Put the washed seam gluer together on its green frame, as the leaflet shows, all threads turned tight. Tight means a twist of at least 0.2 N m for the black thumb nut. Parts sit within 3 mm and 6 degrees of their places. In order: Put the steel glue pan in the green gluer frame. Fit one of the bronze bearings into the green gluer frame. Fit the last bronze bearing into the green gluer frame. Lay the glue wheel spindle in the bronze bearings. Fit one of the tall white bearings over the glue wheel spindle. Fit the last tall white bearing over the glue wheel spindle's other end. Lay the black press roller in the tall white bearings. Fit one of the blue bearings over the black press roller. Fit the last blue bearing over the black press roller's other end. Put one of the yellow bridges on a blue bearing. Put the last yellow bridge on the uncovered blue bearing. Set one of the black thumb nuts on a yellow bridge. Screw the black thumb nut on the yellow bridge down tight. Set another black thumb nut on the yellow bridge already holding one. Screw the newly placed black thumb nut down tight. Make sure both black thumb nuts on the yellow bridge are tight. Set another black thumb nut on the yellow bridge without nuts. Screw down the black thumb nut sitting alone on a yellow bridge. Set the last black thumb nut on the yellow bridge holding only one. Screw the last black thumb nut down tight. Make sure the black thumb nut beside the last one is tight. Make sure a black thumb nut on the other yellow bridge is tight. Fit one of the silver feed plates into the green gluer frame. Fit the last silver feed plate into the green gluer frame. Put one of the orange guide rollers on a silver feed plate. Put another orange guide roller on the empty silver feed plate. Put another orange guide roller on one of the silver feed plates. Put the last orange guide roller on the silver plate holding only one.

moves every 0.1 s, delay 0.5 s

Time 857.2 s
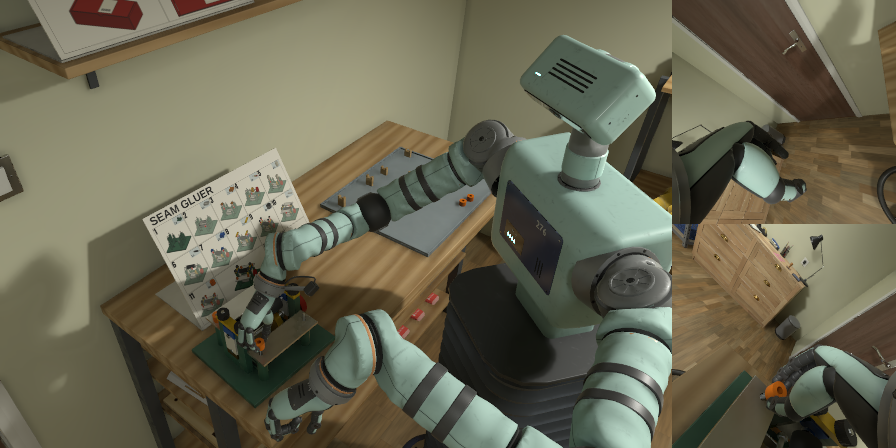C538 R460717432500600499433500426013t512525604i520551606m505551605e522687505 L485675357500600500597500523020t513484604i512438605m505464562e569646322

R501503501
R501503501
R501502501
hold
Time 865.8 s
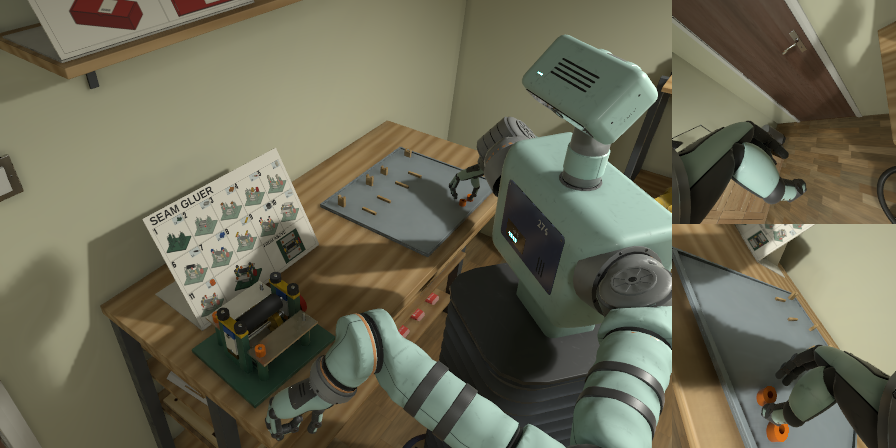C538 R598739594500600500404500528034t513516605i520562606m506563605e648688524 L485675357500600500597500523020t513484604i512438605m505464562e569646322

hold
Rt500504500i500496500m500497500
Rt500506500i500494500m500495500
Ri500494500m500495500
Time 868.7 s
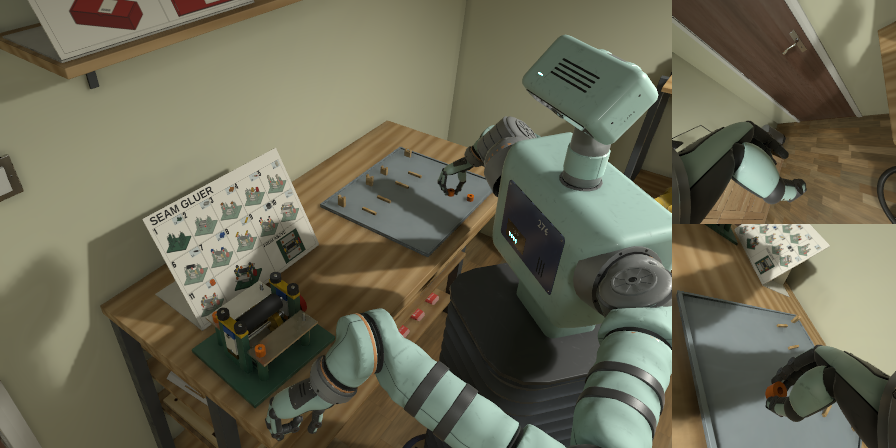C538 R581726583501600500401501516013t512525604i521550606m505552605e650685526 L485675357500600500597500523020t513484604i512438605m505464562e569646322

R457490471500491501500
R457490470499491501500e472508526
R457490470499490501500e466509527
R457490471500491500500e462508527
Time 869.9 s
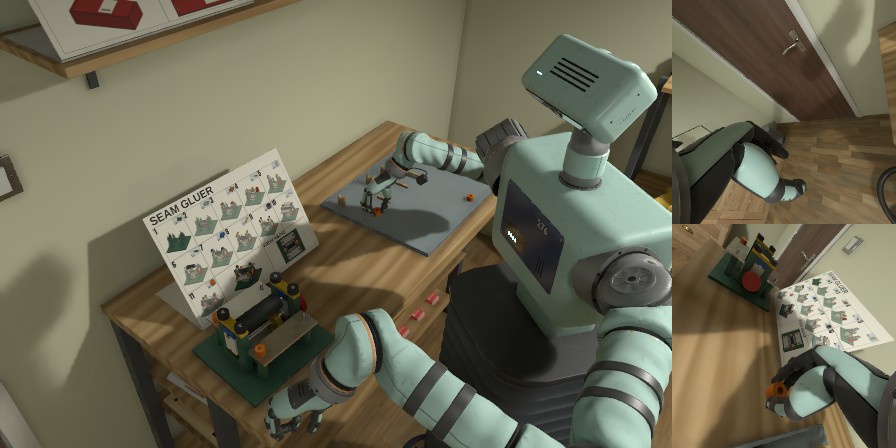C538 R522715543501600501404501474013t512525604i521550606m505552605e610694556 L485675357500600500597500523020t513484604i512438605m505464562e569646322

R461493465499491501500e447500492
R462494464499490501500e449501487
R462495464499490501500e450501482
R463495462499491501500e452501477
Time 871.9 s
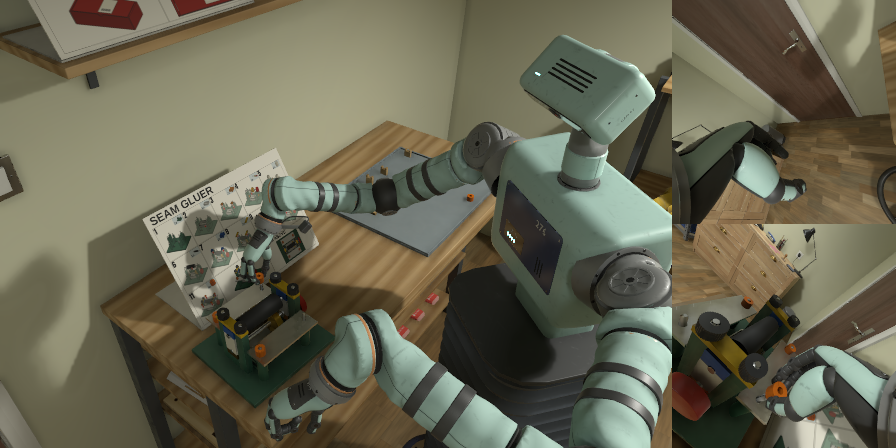C538 R455715479500600500433500426013t512525604i521550606m505552605e532692528 L485675357500600500597500523020t513484604i512438605m505464562e569646322

R502498500
hold
hold
hold
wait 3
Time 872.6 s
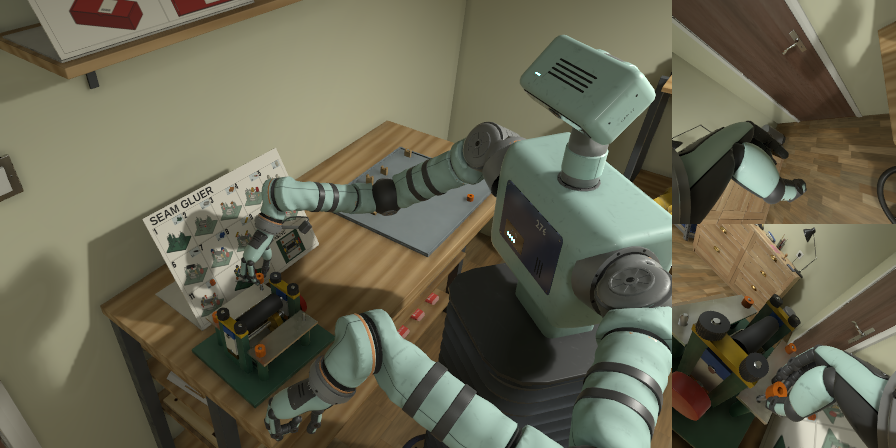C538 R455715479500600500433500426013t512525604i521550606m505552605e532692528 L485675357500600500597500523020t513484604i512438605m505464562e569646322

R502499501
R502501501
R502503500
R502504500
R501504500499500500500
R501504500
R502504500t501514496i498491497
R502504500
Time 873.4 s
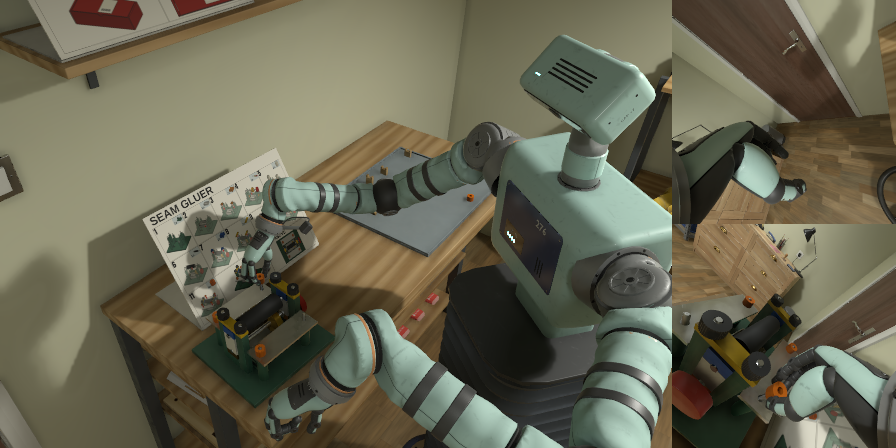C538 R455716479500600500433500426013t512525604i521550606m505552605e533692528 L485675357500600500597500523020t513484604i512438605m505464562e569646322

R501503500
R501503500
R501503500
R501503500
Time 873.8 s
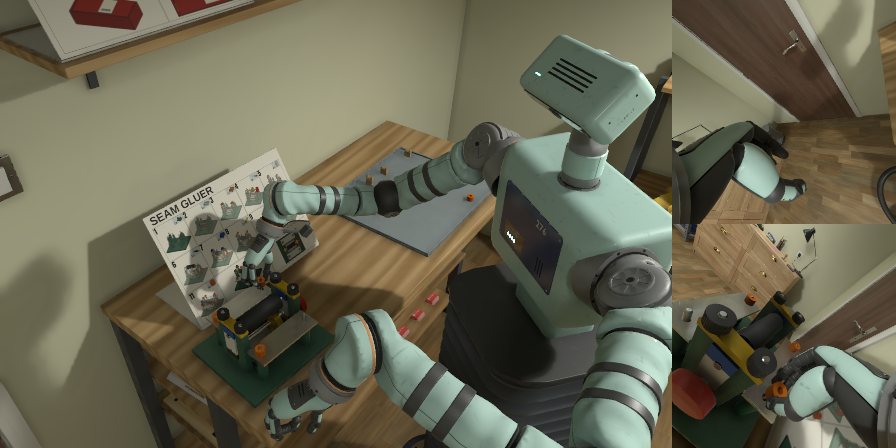C538 R456718479500600499433500426013t512525604i521550606m505551605e533693528 L485675357500600500597500523020t513484604i512438605m505464562e569646322

R501502501
hold
hold
R501499500t501510497i498493498m500496498
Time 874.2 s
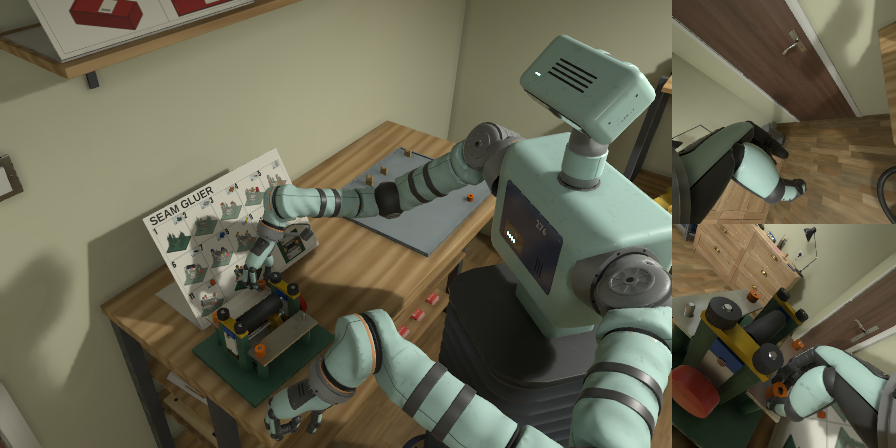C538 R456721479500600499433500426013t512525604i520550606m505552605e534694527 L485675357500600500597500523020t513484604i512438605m505464562e569646322

Rt500504499i499498499m500498499
Rt500499500i500501500m500501500
Rt500499500i500501500m500501500
Rt500499500i500502500m500502500
Rt500498500i500502500m500503500
Rt501495500i500507500m500506500
Rt501494500i500509500m500507500
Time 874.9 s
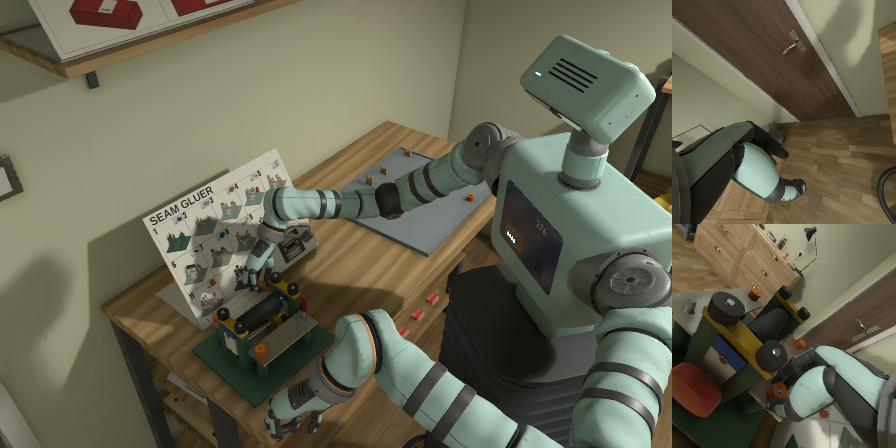C538 R456721479500600499433500426016t511523604i520552606m505553605e534694527 L485675357500600500597500523020t513484604i512438605m505464562e569646322

Rt501497500i500506500m500505500
hold
hold
hold
R501490501
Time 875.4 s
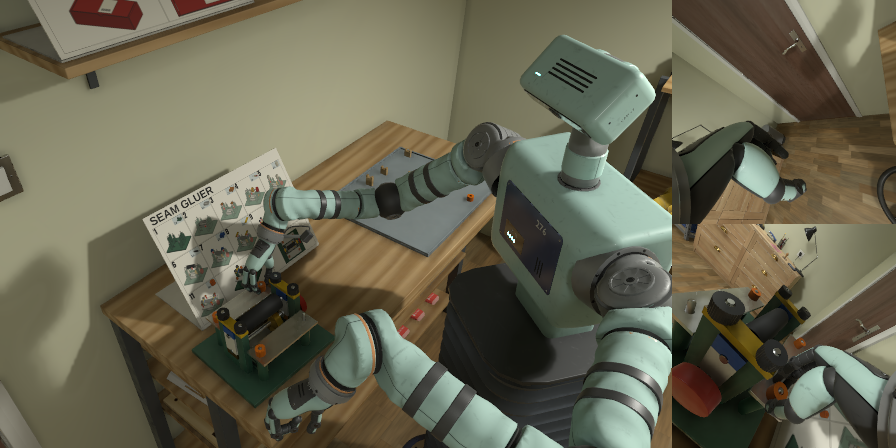C538 R456722479500600499433500426024t512520604i520556606m505557605e534694527 L485675357500600500597500523020t513484604i512438605m505464562e569646322

R502482501m501500500
R506474504500501500500
R512469510500502500500e500494512
R523475521500504500500e512499521
R532485531500506500500
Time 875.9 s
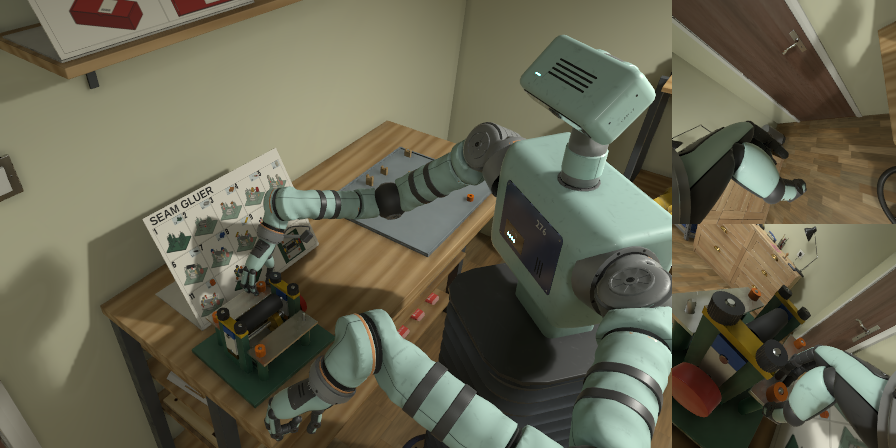C538 R456721479500600499433500426030t512518604i520560606m505561605e534694528 L485675357500600500597500523020t513484604i512438605m505464562e569646322

R538493536500507499500
R540498538500508499500
R539499537500508499500e540503530
R539500536500508499500e542502526
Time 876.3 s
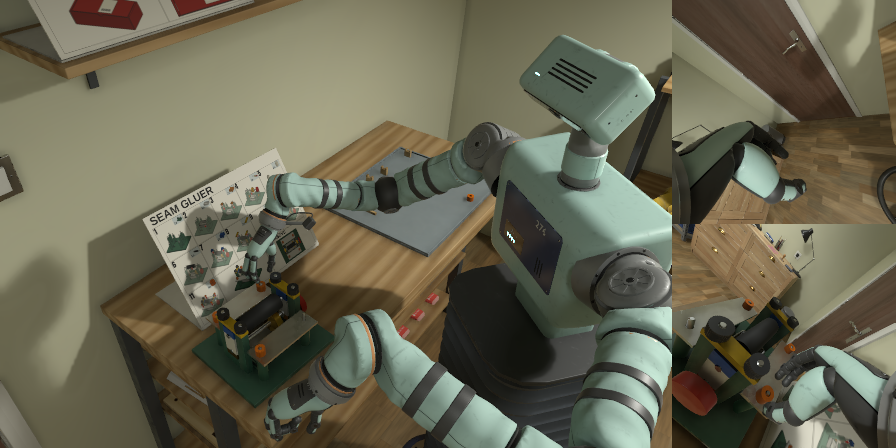C538 R458711481500600499431499427030t512518604i520560606m506561605e534692531 L485675357500600500597500523020t513484604i512438605m505464562e569646322

R540501536501508499500e545500525
R541502536501508499500e548499521
R541503535500508499500e551499517
R541504534500507499500e552500512
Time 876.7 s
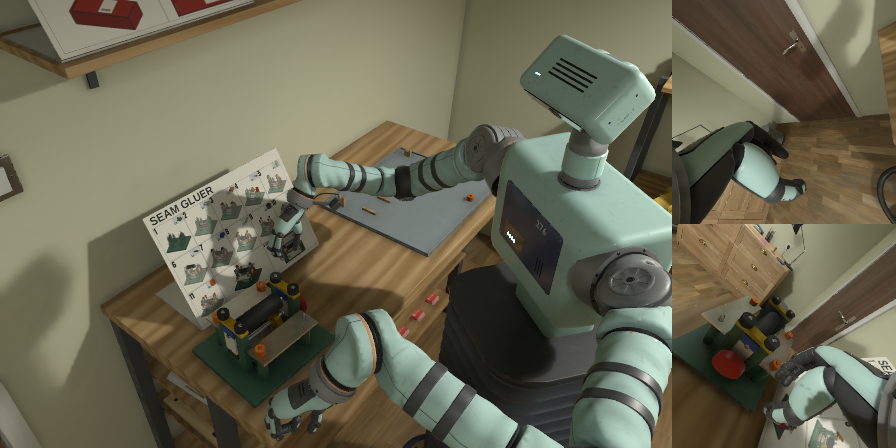C538 R473708496499600499424499435030t512518604i520560606m506561605e548693546 L485675357500600500597500523020t513484604i512438605m505464562e569646322

R542505534500507499500
R542506534500508500500
R542506533501508500500e556499495
R543507533501508499500e554499490
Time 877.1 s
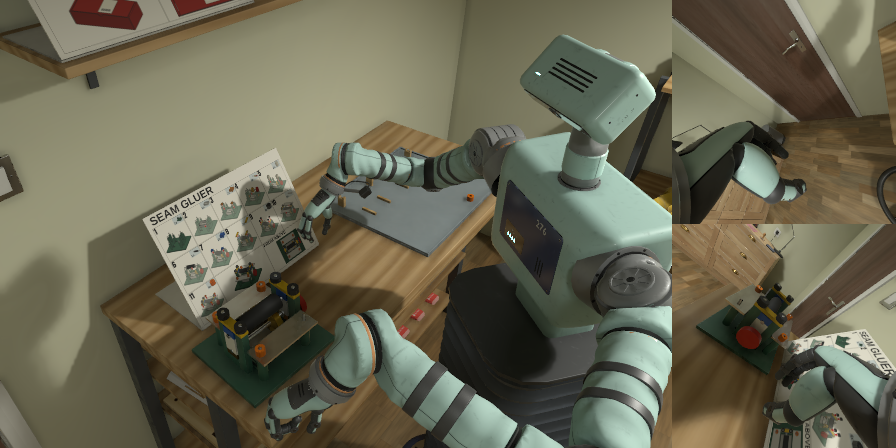C538 R493708514500600500416499446030t512518604i520560606m506561605e574693559 L485675357500600500597500523020t513484604i512438605m505464562e569646322

R543508532500508499500e553497486
R543508532500508499500e552496482
R543508532501508499500e549494479
R543509532501508500500e545493476
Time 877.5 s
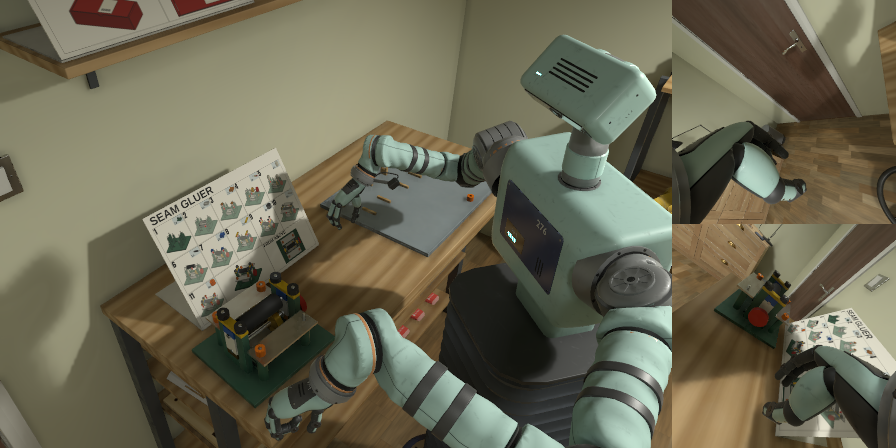C538 R508710527499600499411499455030t512518604i520560606m506561605e593693560 L485675357500600500597500523020t513484604i512438605m505464562e569646322

R543509532500508500500e541493474
R543508532500508499500e536492474
R543508532501508499500e531492474
R543508531501508499500e526492475
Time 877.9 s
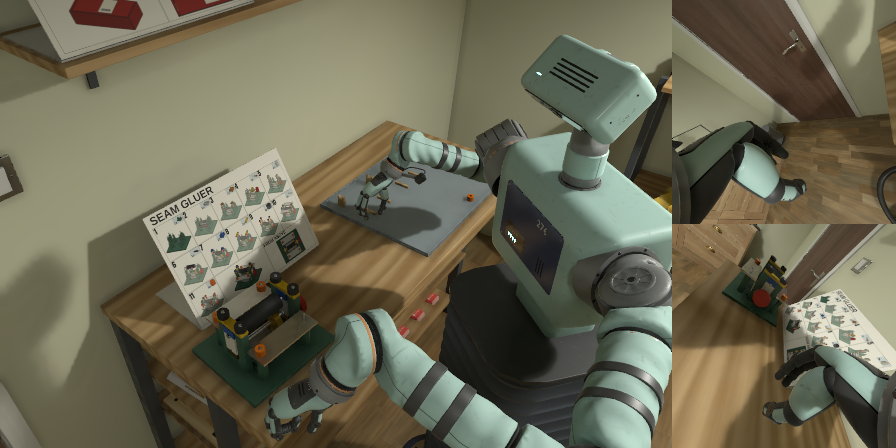C538 R529714543500600499406499467030t512518604i520560606m506561605e622692552 L485675357500600500597500523020t513484604i512438605m505464562e569646322

R543508531500508500500e522492478
R542508531500508500500e518492481
R542508531501508499500e514494484
R542508531501508499500e511494487
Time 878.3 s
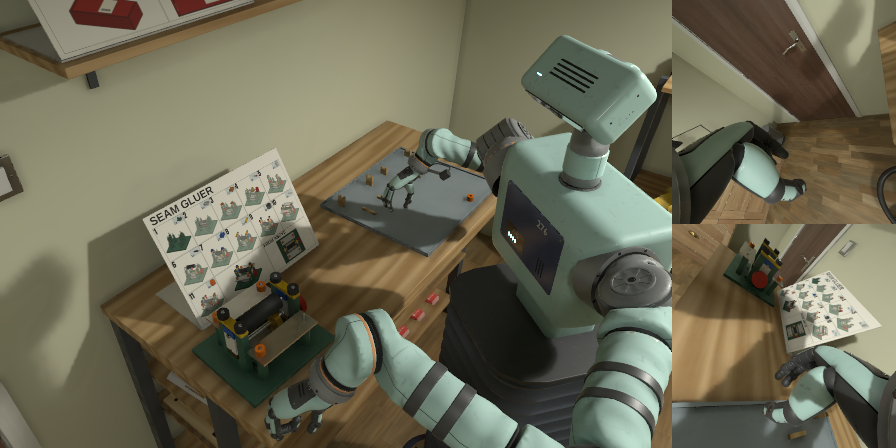C538 R547718557500600499402499479030t512518604i520560606m506561605e638688540 L485675357500600500597500523020t513484604i512438605m505464562e569646322

R541508531500508500500e508495491
R542507531500508499500e506496493
R542508531501508499500
R541508530501508500500
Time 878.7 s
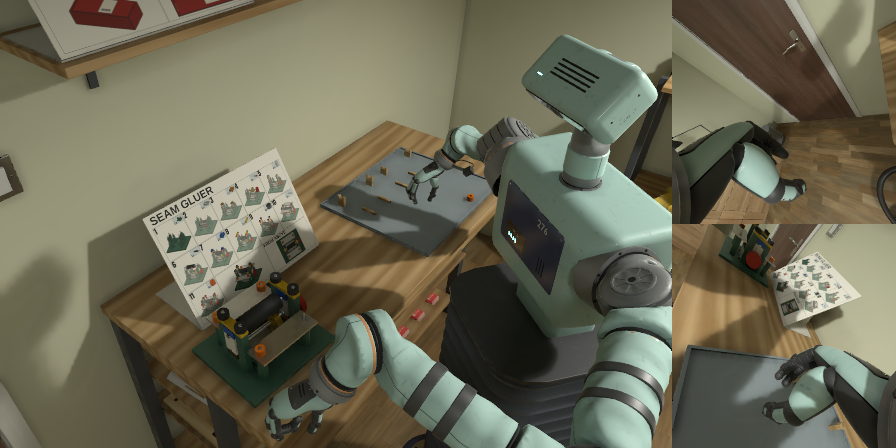C538 R566723571499600499400499491030t512518604i520560606m506561605e647685531 L485675357500600500597500523020t513484604i512438605m505464562e569646322

R538508528500507499500
R535507526500507499500
R529507522501506499500
R521508516501504499500
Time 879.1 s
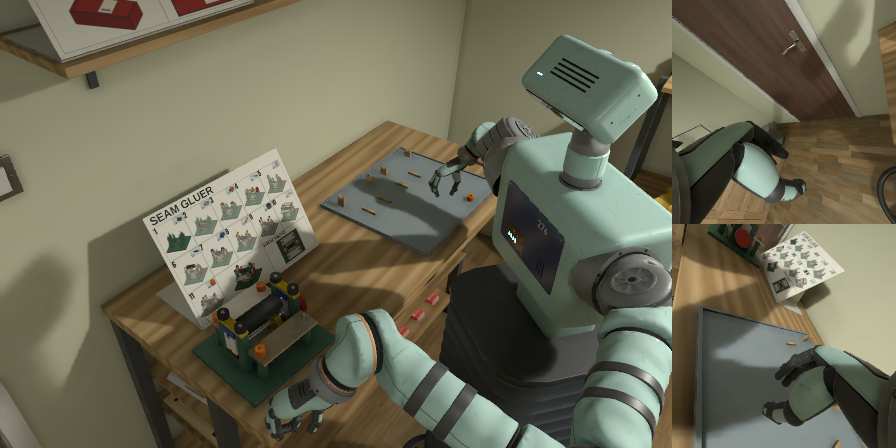C538 R585727585500600499400500503030t512518604i520560606m506561605e650683528 L485675357500600500597500523020t513484604i512438605m505464562e569646322

R512510509
R504511504
R500506501
hold
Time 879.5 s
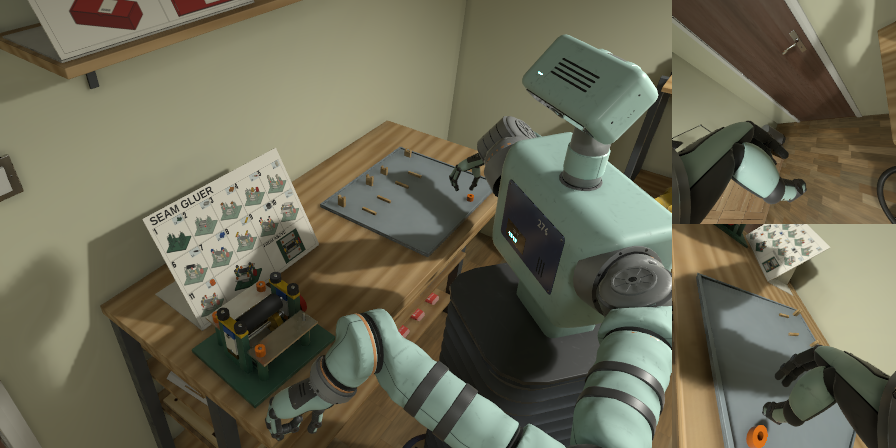C538 R602730597499600499401499514030t512518604i520560606m506561605e650682530 L485675357500600500597500523020t513484604i512438605m505464562e569646322

R500499499500501500500
hold
hold
hold
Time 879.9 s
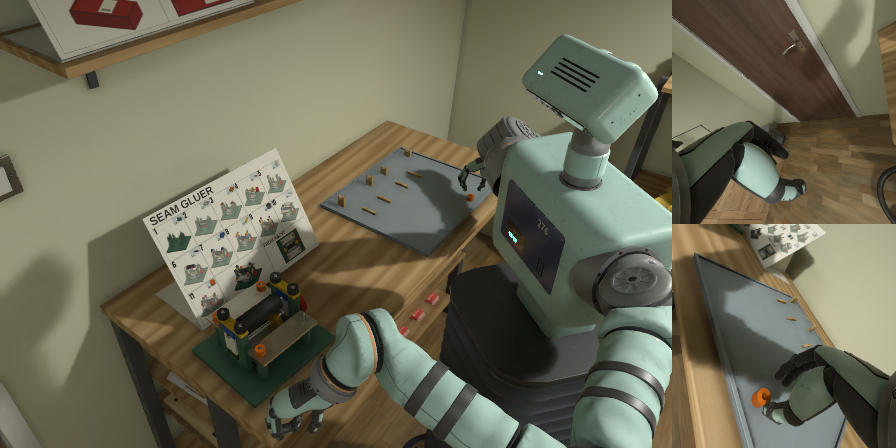C538 R606735601500600500401500517030t512518604i520560606m506561605e648683531 L485675357500600500597500523020t513484604i512438605m505464562e569646322

hold
hold
R499499500
hold
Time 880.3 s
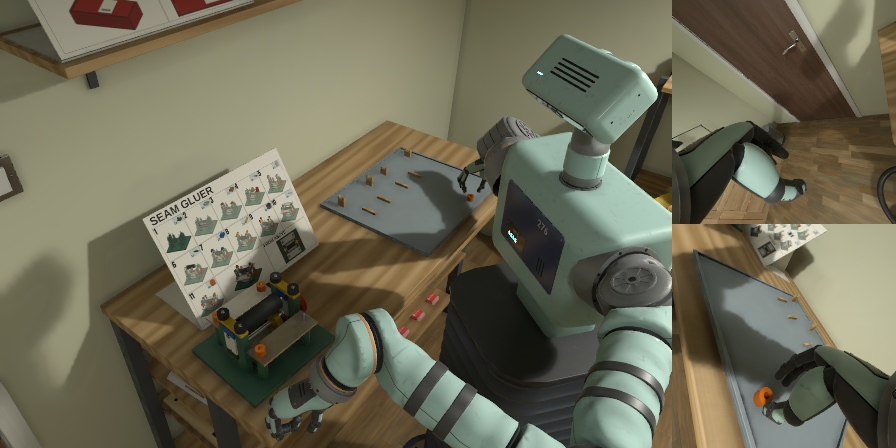C538 R606735601500600500402500517030t512518604i520560606m506561605e648683531 L485675357500600500597500523020t513484604i512438605m505464562e569646322

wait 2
R500503500
R500507500
R500510500
R500512499e493510499
R500510499
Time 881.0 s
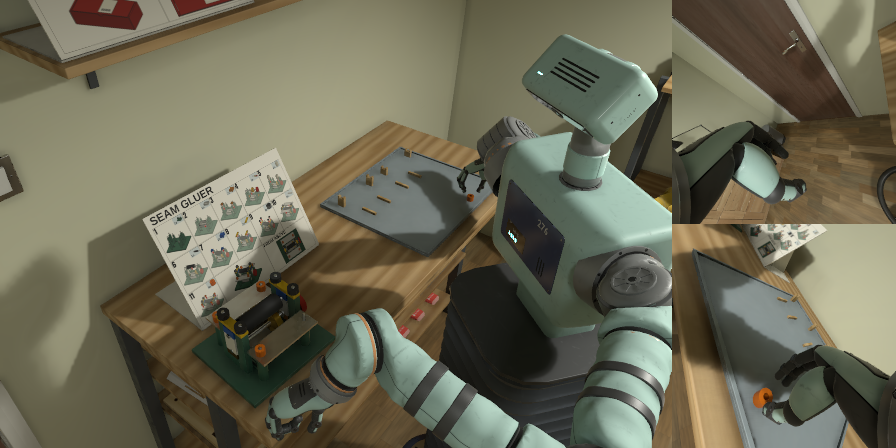C538 R606735601500600500402500517030t512518604i520560606m506561605e648683531 L485675357500600500597500523020t513484604i512438605m505464562e569646322

R500506500
R501502500
hold
hold
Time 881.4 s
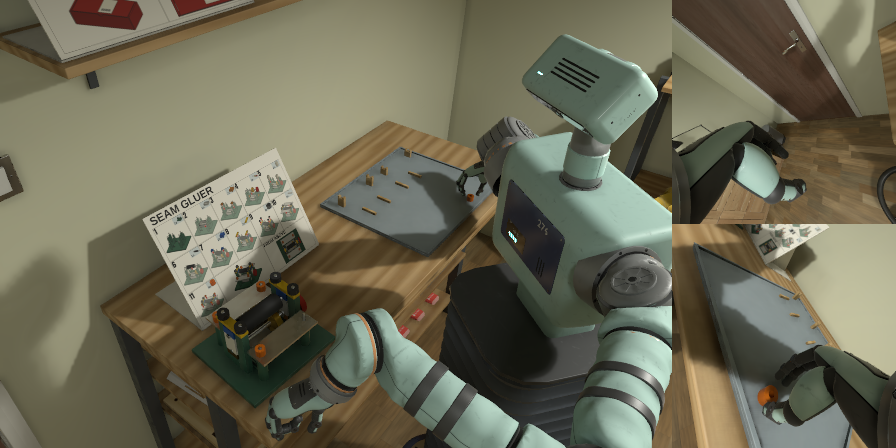C538 R606739601500600500402500517030t512518604i520560606m506561605e647685531 L485675357500600500597500523020t513484604i512438605m505464562e569646322

Rt500505500i500493500m500495500
hold
Rt500505500i500493499m500495500
Rt500504500i500493499m500495500
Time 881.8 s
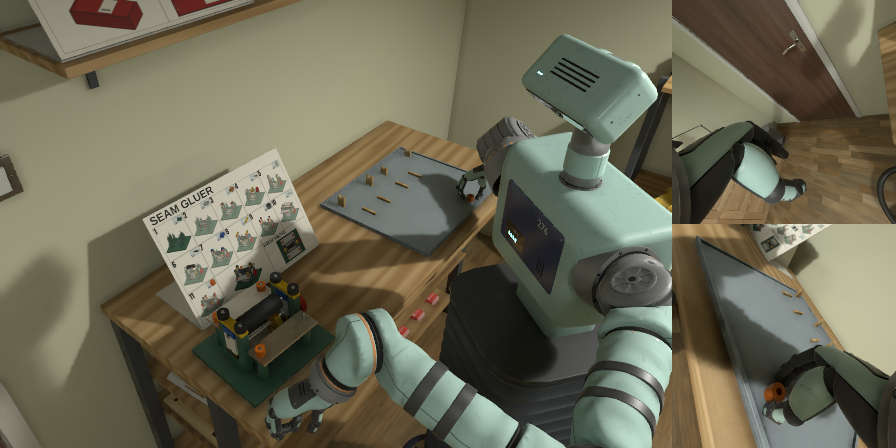C538 R606742601500600500402500517030t512518604i520560606m506561605e645688530 L485675357500600500597500523020t513484604i512438605m505464562e569646322

R500499500t500504500i500494500m500495500
Rt500499500i499500500m500495500
Rm500497500
Rt501507498i499496499m499499499
Rt501514497i499493498m499497498
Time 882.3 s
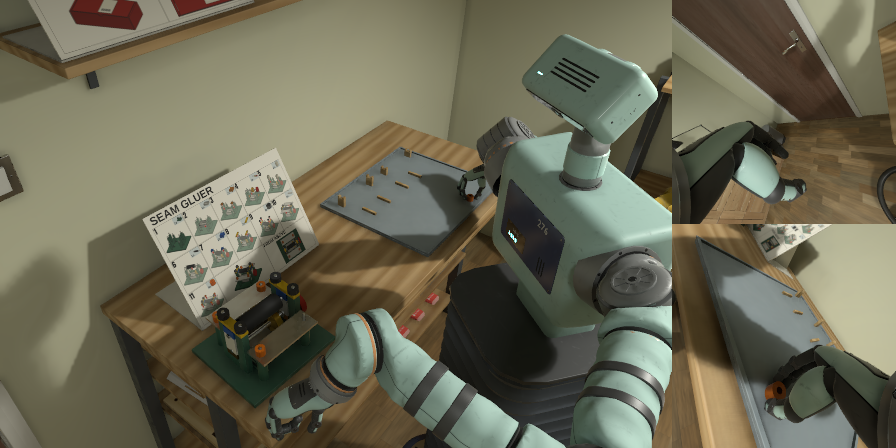C538 R606742601500600500402500517019t512523605i520553605m506556605e645688530 L485675357500600500597500523020t513484604i512438605m505464562e569646322

Rt501513497
Rt501511497
hold
hold
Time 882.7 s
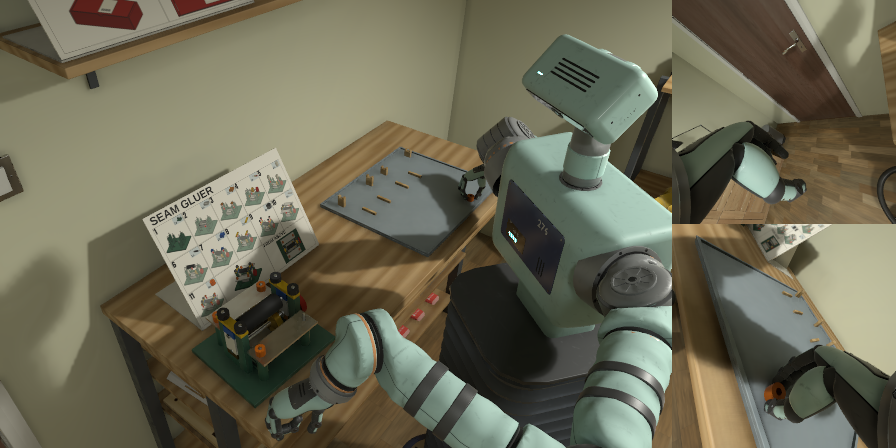C538 R606742601500600500402500517017t512522605i520552605m506552605e645688530 L485675357500600500597500523020t513484604i512438605m505464562e569646322

R500491500i499493498m500496498
R499482500
R497473498500499500500t501511497
R491468494500498500500
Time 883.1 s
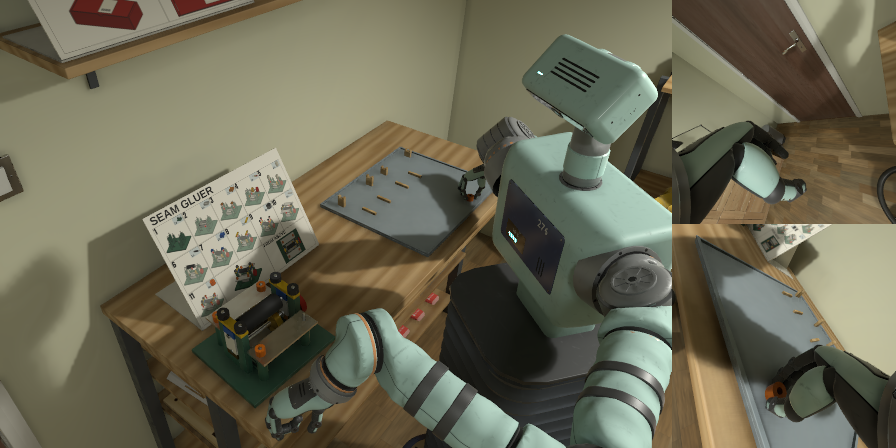C538 R606742601500600500402500517015t512524604i520551605m505552605e645688530 L485675357500600500597500523020t513484604i512438605m505464562e569646322

R478472485500496500500t502512497
R465479477500494501500t502514496i499492497m500495498
R459484473499493501500e500501498
R457486472499493500500i498492497e498502502
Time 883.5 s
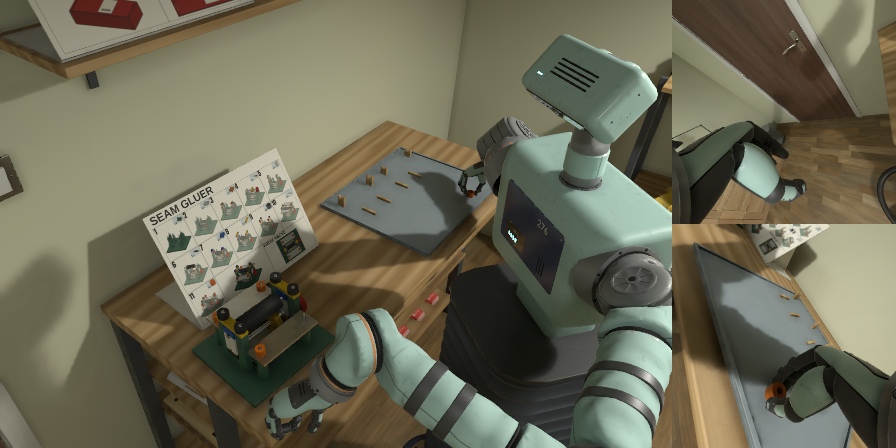C538 R605735601500600500401500517015t512524604i520551606m505552605e648684530 L485675357500600500597500523020t513484604i512438605m505464562e569646322

R457487472500493500500e495504505
R456487472500493501500e489512505
R457487472499493501500e486513508
R457487473499492501500e487508514
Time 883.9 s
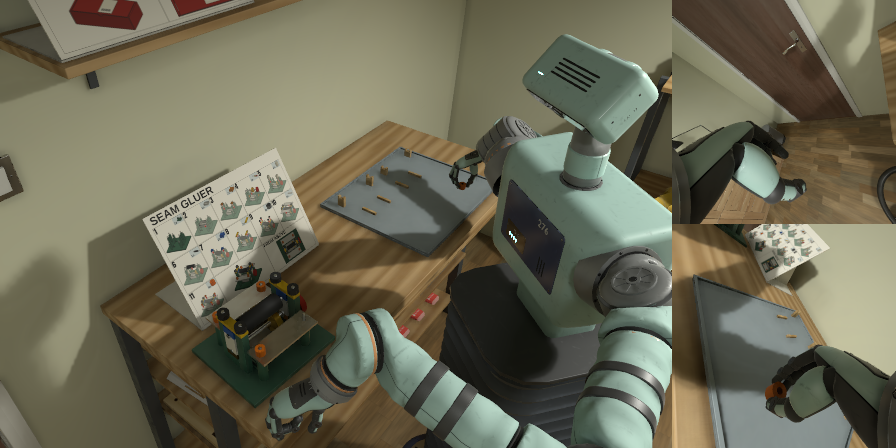C538 R591725592500600500400500509014t512524604i521550605m505552605e650681530 L485675357500600500597500523020t513484604i512438605m505464562e569646322

R457486473499492501500e486504519
R457486472500493501500e484503521
R457487472500493501500e481503523
R458487472499493500500e476503527
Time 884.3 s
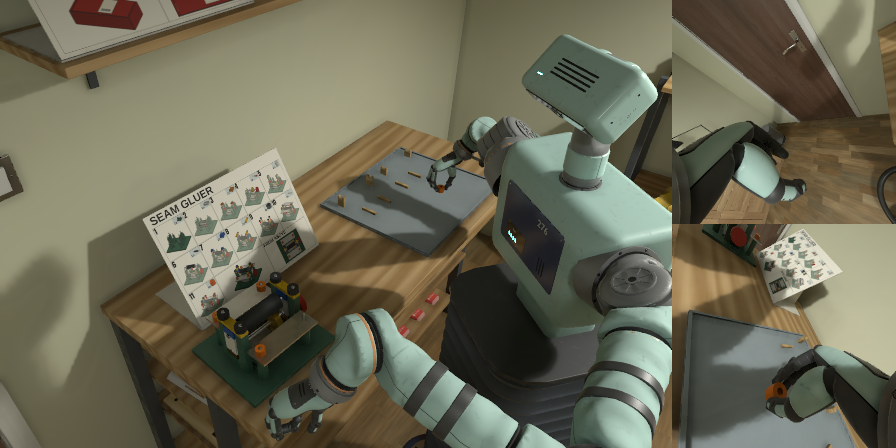C538 R572720579501600500400501499014t512524604i520550605m505552605e646685532 L485675357500600500597500523020t513484604i512438605m505464562e569646322

R458486473499493500500e472502529
R458486473500493501500e467501529
R458486472500493501500e465495531
R458486472499493501500
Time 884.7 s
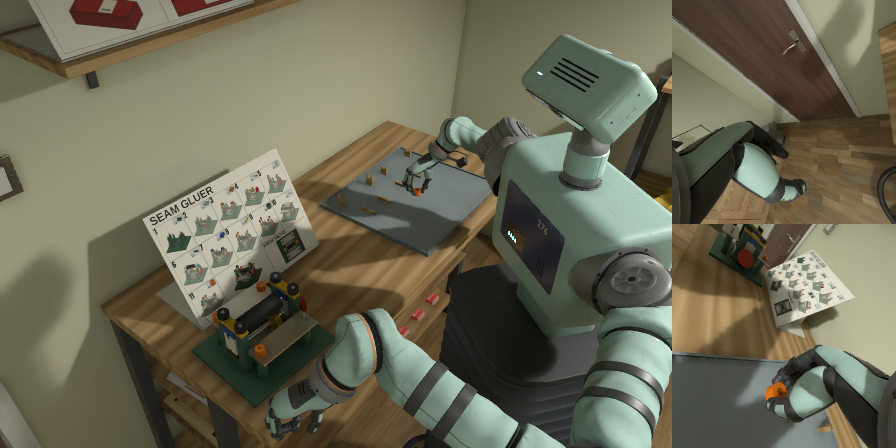C538 R553715567500600501401500487014t512524604i520550605m505552605e639686542 L485675357500600500597500523020t513484604i512438605m505464562e569646322

R458486473499492501500
R458487472500492501500
R459487471500493501500e449496519
R461486469499493501500e447496513
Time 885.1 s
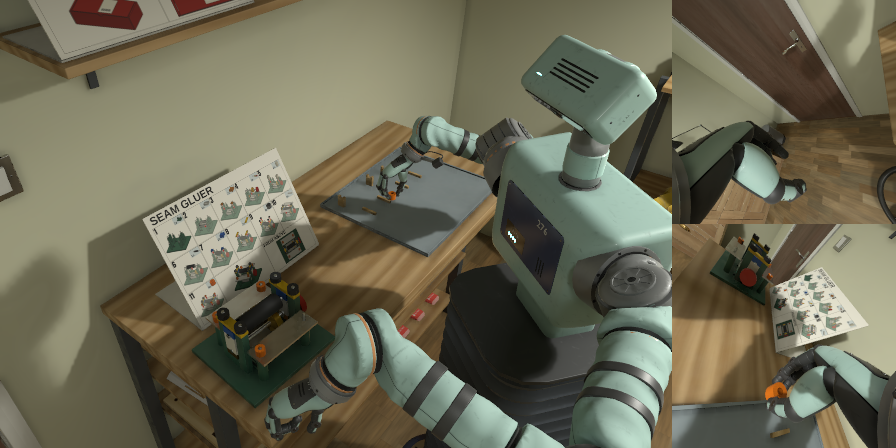C538 R534709554501600501403501476014t512524604i520550605m505552605e625685556 L485675357500600500597500523020t513484604i512438605m505464562e569646322

R463487466499493501500e447494509
R465488463500492501500e447492506
R468489461500492500500e447493501
R470490458499492500500
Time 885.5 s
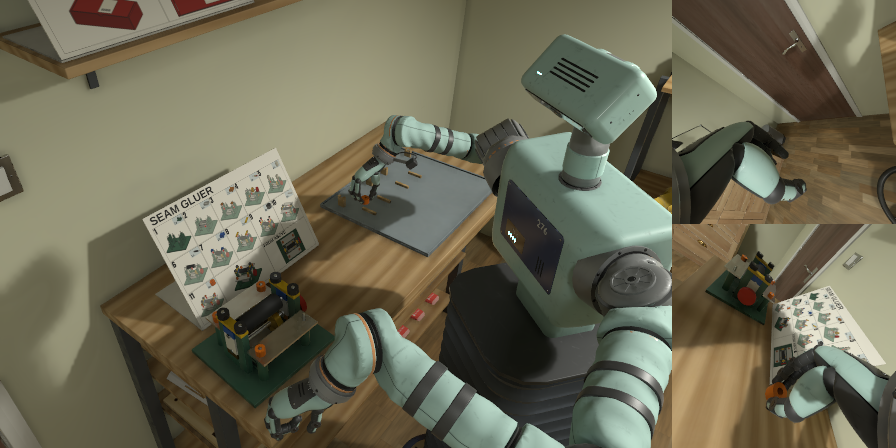C538 R515704542500600501406501465014t512524604i520550605m505552605e603682567 L485675357500600500597500523020t513484604i512438605m505464562e569646322

R474491455499492501500
R478492453499492501500
R482494451499492501500e455503482
R485495449499492501500e457508477
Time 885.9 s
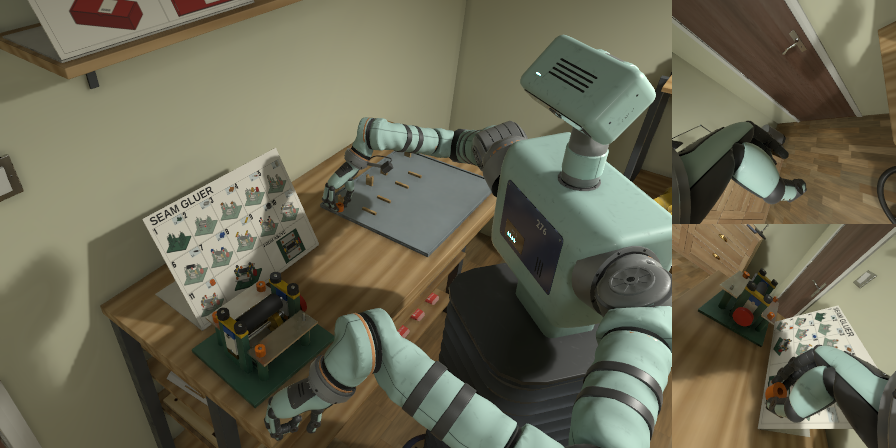C538 R499699526501600501411501455014t512524604i520550605m505552605e579679570 L485675357500600499597500523020t513484604i512438605m505464562e569646322

R489496448499492501500e460508474
R493497447499492500500e463508471
R495498446499492500500e465509467
R496499446499492500500e467510464
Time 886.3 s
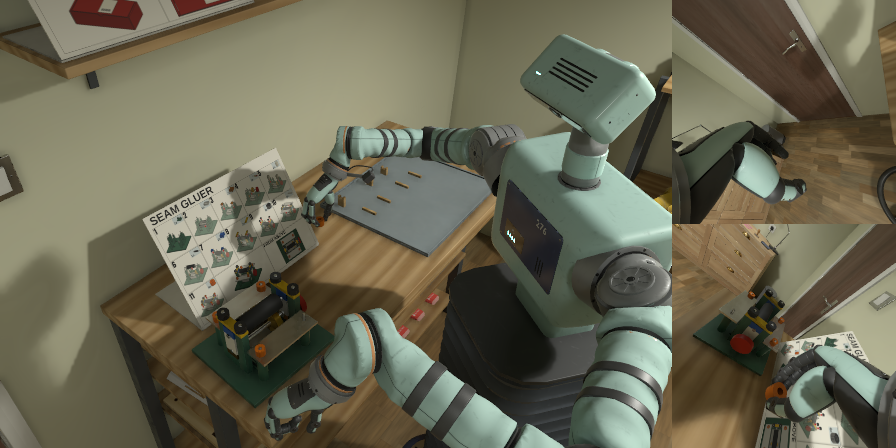C538 R489697508501600501416501446014t512524604i520550605m505552605e563676567 L485675357500600499597500523020t513484604i512438605m505464562e569646322

R496502447499492500500e471511462
R496507449499493500500e476513461
R497518457499494501500
R499527467499495501500
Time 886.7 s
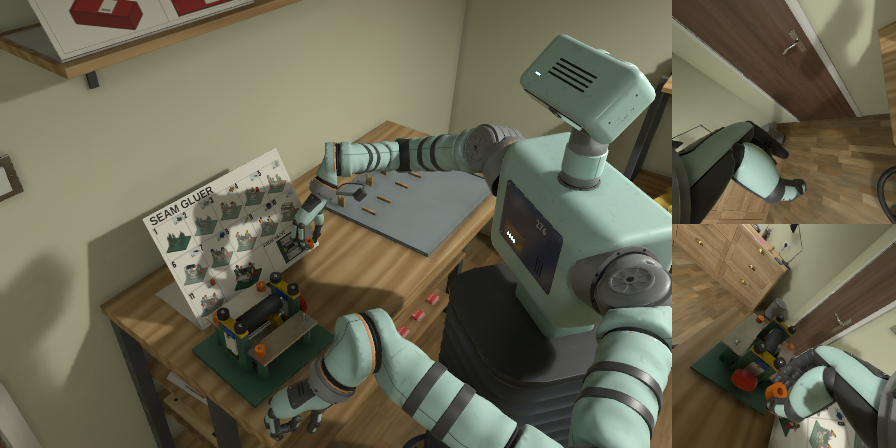C538 R484696485500600501423501437014t512524604i520550605m505552605e545678556 L485675357500600500597500523020t513484604i512438605m505464562e569646322

R500529480
R501527491499498500500
R502521497
R501514499
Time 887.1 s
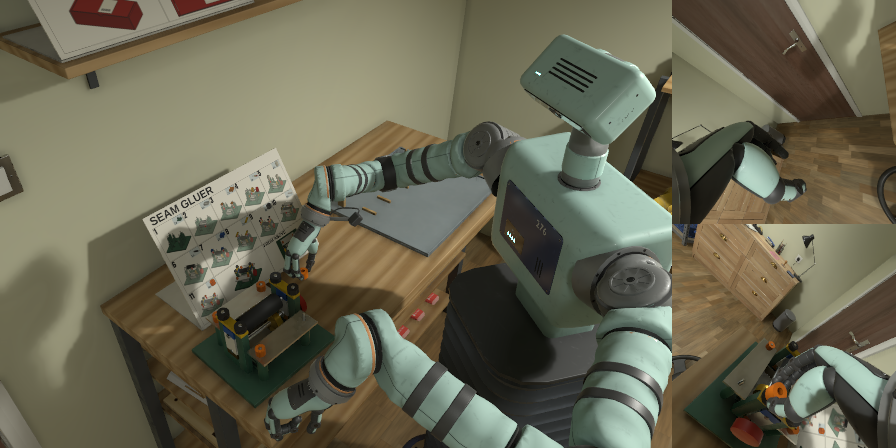C538 R481701461500600501430501428014t512524604i520550605m505552605e531684537 L485675357500600500597500523020t513484604i512438605m505464562e569646322

R501507500
hold
Rt503514496i499492497
hold
